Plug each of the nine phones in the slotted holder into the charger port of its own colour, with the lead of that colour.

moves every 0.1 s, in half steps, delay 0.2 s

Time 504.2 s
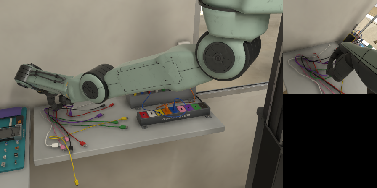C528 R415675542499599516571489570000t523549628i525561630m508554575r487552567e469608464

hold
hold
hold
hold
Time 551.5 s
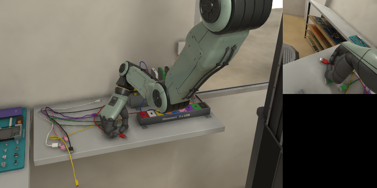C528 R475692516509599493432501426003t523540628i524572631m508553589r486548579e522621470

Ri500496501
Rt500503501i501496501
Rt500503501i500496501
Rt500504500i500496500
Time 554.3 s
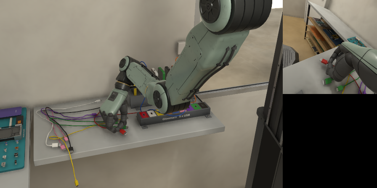C528 R475686516509599492432500426000t523548629i525562631m508555574r486552566e523622470

Rm500499502
R500498500500502500500
R500492500506506500500
R501486501511512499500
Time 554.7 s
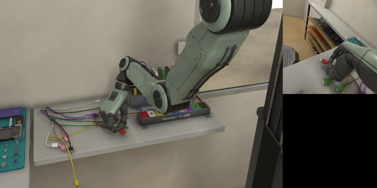C528 R475686516509599492432500426000t523548629i526562631m509554575r486552566e523622470

R503478503517520499500r500499501
R506470502523526499500
R509466505528530498500t502518489i503483488
R512464508531534498500t503521487i504480486
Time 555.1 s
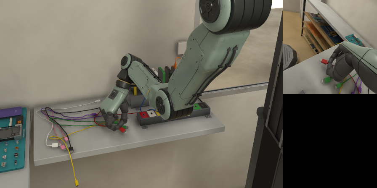C528 R475683517509600499426506433000t523548629i526562631m508554575r486552567e525626464

R515464510532536497500t504524484i505478483
R518462513535538497500t505527480i506475479
R521458519541544496500t505530478i507472476
R527454524547550496500
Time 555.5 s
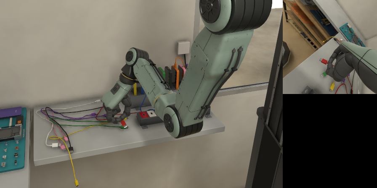C528 R478675520513597519412520458000t523548629i525562631m508554575r486551567e531633451

R530452527548552497500
R533454529549554496500
R533462529547552496500
R531470528544548496500
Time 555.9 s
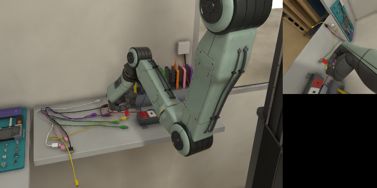C528 R484664526527586543404529501000t523548629i525562631m508554575r486551567e536638437

R530478527542546495500
R526490525541544493500
R524500524538542494500
R526508525538540494500
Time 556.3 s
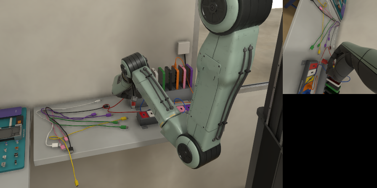C528 R493656533549569554415524547000t523548629i525562631m508554575r486551567e539640428

R526522525537540495500
R524532524537540495500
R521538521534536495500
R515546516530530497500
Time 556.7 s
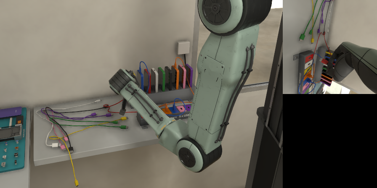C528 R500657538568552552435508576000t523549629i525562631m508554575r486551567e539640426

R512544511521522497500
R507534507513512498500
R503524503
R500516500
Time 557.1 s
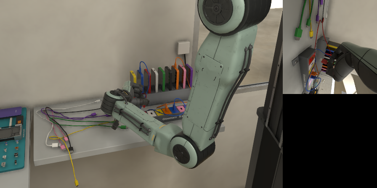C528 R504665542580539545455491589000t523549629i525562631m508554575r486551567e534639429

R500506500500500500500t505527480i507474479r500501499
Rt504524484i506477483m500501498r500501498
Rt503520487i505480486m500501497r500501497
Rt502516490i503484489m500501498r500501498
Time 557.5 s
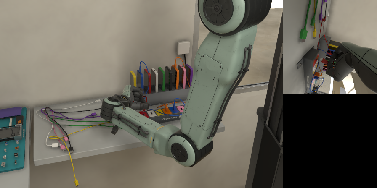C528 R504668542582538544457489589000t523549629i525562631m508554575r486552567e533639430

Rt502515491i503485490r500501500
Rm500499502r500500501
hold
Rr500499501
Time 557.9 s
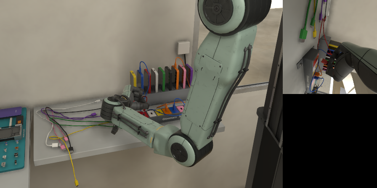C528 R504668542582538544457489590000t523548629i526562631m509555573r486552565e533639430

R497504497498498493500m500500501
R497506495498498485500
R496508496498496482500
R493510499496496483500
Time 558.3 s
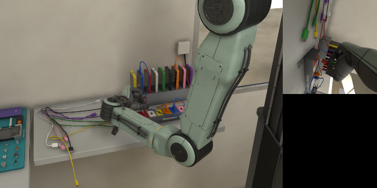C528 R504669542583535544456492589000t523548629i526562631m509554575r486552567e533639430

R496510499498498487500
R499508499
R500508500
R500508500
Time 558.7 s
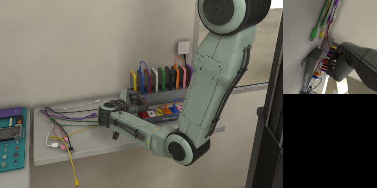C528 R503671541585526545453498588000t523548629i526562631m508554575r486552567e532638431

R499508499
R497510497t502518489i503483488
R497516497t503521486i504480485
R498520496t504524484i505477483
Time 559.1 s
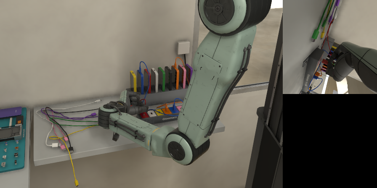C528 R503672541585526546453498588000t523548629i526562631m508554575r486552567e531638431

R500524497497500500500t505526481i506475480
R503528497t505528479i507473477
R504530496t505529478i507472476
hold
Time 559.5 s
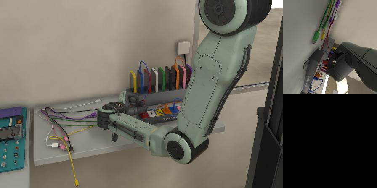C528 R502672542585527546453498588000t522549629i525563631m509554575r486552567e530638432

hold
hold
hold
Rt506528478
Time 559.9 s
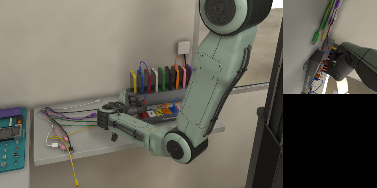C528 R502673542585527546453497588000t522550629i525563631m509554575r486552567e530638432

hold
R505520494
R503504497499500499500
R503488500500500500500
R504482501499500504500
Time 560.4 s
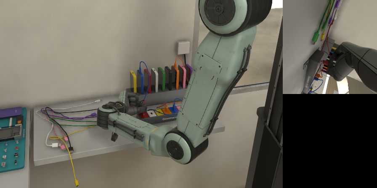C528 R502672542585528545453498588000t522550629i525563631m509554575r486552567e530638432

R508482500496500507500t506529477
R514486499492500512500t505527480i506473478
R513492501492500512500t504523483i505476482m500500498r500501499
Rt503520486i504480485m500501497r500501498
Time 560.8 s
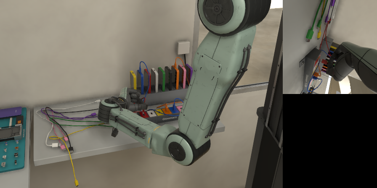C528 R503669542583533545453498588000t522550629i525563631m509554575r486552567e532638431

Rt503517489i504482488m500500498r500501499
Rt502515491i503484490m500500501
Rr500500501
R501500499
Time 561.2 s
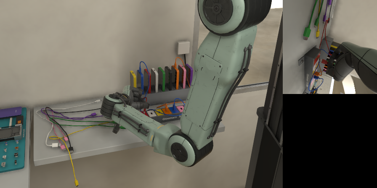C528 R504669542582537544453499588000t522549630i525563631m509555573r486552565e534639430

Rm500500501
Rr500499501
R500500500500498500500
R499502499506492500500
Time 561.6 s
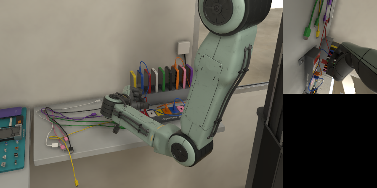C528 R504669542582537544453498588000t522549630i525563632m509555575r486552566e534639430

R500506497514484496500
R498508496520478496500t503516490i504484489
R500508494520478496500
R500510494513484498500t503518488i504482487
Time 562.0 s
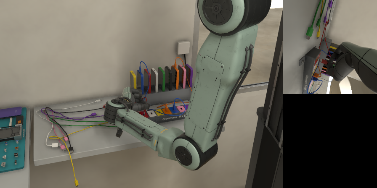C528 R504669542578532553446493584000t522549630i525563632m509555575r486551567e536639427

R500512497t504521486i505479485
R499510501t503518488i504482487r500501500
R499508501t502515490i503484489
R499508499
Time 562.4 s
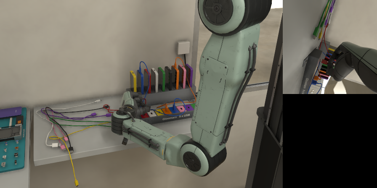C528 R504671542573527562438488578000t522549630i525563632m509555575r486551567e541640422

R500510497t503517488i504482487
R500510497t503521486i504479485
Rt504523483i505477482r500499500
Rt505526481i506475480
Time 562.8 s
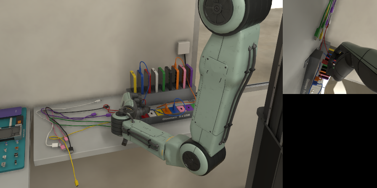C528 R503672542573527562438487578000t522549630i525562631m509555575r486552567e541640423

Rt506528478i507473477
Rt506529477i507472475
hold
Ri507472476
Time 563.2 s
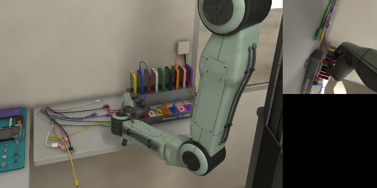C528 R503672542573527562438487578000t522549629i525562631m509555575r486552567e541640423

R500500500
R500492500
R501486501497500503500
R501482501495502506500t505527480i506474479r500501500
R504486501492504509500t504523483i505477482m500500498r500501498
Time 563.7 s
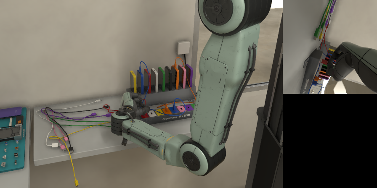C528 R503671542573527562438488578000t522549629i525562631m509555575r486551567e541640423

R507492501491504510500t503520487i504480486m500501497
R506496502492502509500t502516490i503483489m500500498r500501498
Rt502515491i503484490m500500501r500501500
Rr500500501
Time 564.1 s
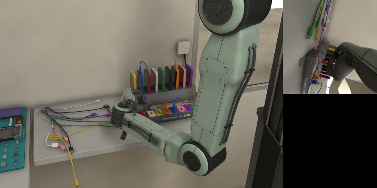C528 R504669542572535559441488580000t522549629i525562631m509555573r486552566e541640423

Rm500499502
Rr500499501
hold
Rm500500501
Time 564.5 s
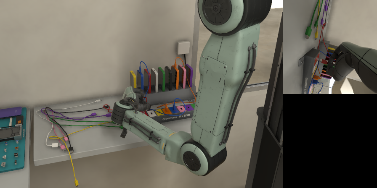C528 R504669542572538558441489580000t522549630i525562632m509555574r486552566e541640423

R499506499507494495500
R497512500514486491500
R497514500511488494500t502516490i503484489
R499510499t502515490
R500508500
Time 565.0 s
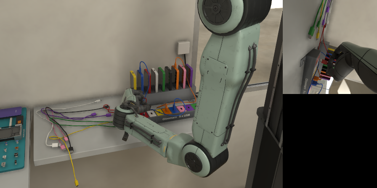C528 R504670542570532564437487576000t522549630i525562632m509554576r486552567e543640421

R500508500
R499510499
R497510497t503518488i504482487
R497508497t503521486i504479485
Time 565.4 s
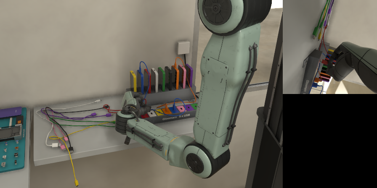C528 R504672542569530566435486575000t522549630i526562632m509554576r486552567e543640421

Rt504523483i505477482
Rt505526481i506475480
Rt506528478i507473476
Rt506529477i507472475
